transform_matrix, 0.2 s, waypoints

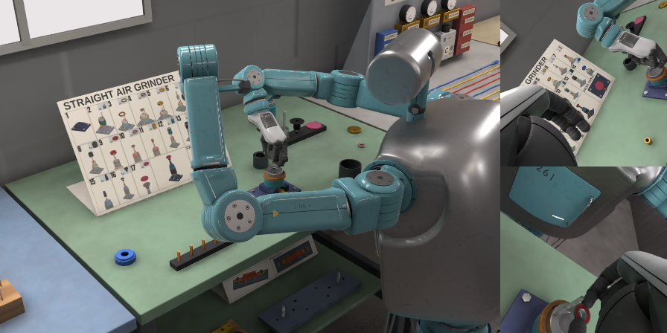R 505 39 91, 1 -1 -100, -89 45 -1, 7, tips 18 31 107, 18 62 108, 6 44 63. L 491 328 291, 0 -1 -100, -71 71 0, 56, tips 15 -12 124, 21 -82 125, 4 -83 125. Base. Camera -268 1244 861, 51 -72 -48, -82 -57 -1
right matrix: -0.452 -0.892 0.009 0.505 -0.892 0.452 -0.014 0.039 0.009 -0.015 -1.000 0.091; gripper: 0.007; thumb: 0.018 0.031 0.107; index: 0.018 0.062 0.108; middle: 0.006 0.044 0.063
left matrix: -0.707 -0.707 -0.001 0.491 -0.707 0.707 -0.006 0.328 0.005 -0.003 -1.000 0.291; gripper: 0.056; thumb: 0.015 -0.012 0.124; index: 0.021 -0.082 0.125; middle: 0.004 -0.083 0.125
base: 0.000 0.000 0.000

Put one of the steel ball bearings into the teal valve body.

right matrix: -0.452 -0.892 0.009 0.504 -0.892 0.452 -0.012 0.039 0.007 -0.014 -1.000 0.073; gripper: 0.000; thumb: 0.019 0.041 0.102; index: 0.020 0.051 0.102
left matrix: -0.701 -0.713 -0.002 0.490 -0.713 0.701 -0.005 0.329 0.005 -0.002 -1.000 0.291; thumb: 0.016 -0.011 0.124
